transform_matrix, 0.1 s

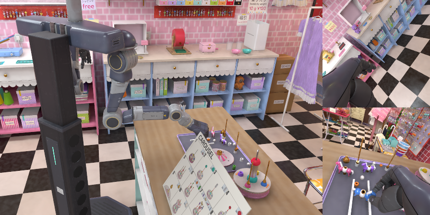R 384 -485 60, 36 -2 -93, 37 -92 16, 0, tips 15 36 124, 16 55 126, 6 44 70, -10 40 61, -21 40 56. L 410 369 289, 0 0 -100, -92 -39 1, 96, tips 15 12 123, 21 -106 124, 4 -106 125, -13 -107 122, -28 -104 102. Base. Camera -823 -962 858, 77 47 -44, 53 -85 3
right matrix: 0.858 0.365 0.360 0.384 0.398 -0.917 -0.019 -0.485 0.323 0.160 -0.933 0.060; gripper: 0.000; thumb: 0.015 0.036 0.124; index: 0.016 0.055 0.126; middle: 0.006 0.044 0.070; ring: -0.010 0.040 0.061; little: -0.021 0.040 0.056
left matrix: 0.393 -0.920 -0.004 0.410 -0.920 -0.393 -0.005 0.369 0.003 0.006 -1.000 0.289; gripper: 0.096; thumb: 0.015 0.012 0.123; index: 0.021 -0.106 0.124; middle: 0.004 -0.106 0.125; ring: -0.013 -0.107 0.122; little: -0.028 -0.104 0.102
base: 0.000 0.000 0.000

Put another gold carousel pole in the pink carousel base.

right matrix: 0.814 0.460 0.356 0.380 0.483 -0.875 0.026 -0.486 0.323 0.151 -0.934 0.077; gripper: 0.001; thumb: 0.016 0.047 0.121; index: 0.018 0.045 0.122; middle: 0.006 0.044 0.067; ring: -0.010 0.040 0.058; little: -0.021 0.040 0.054
left matrix: 0.393 -0.920 -0.005 0.410 -0.920 -0.393 -0.004 0.369 0.002 0.006 -1.000 0.289
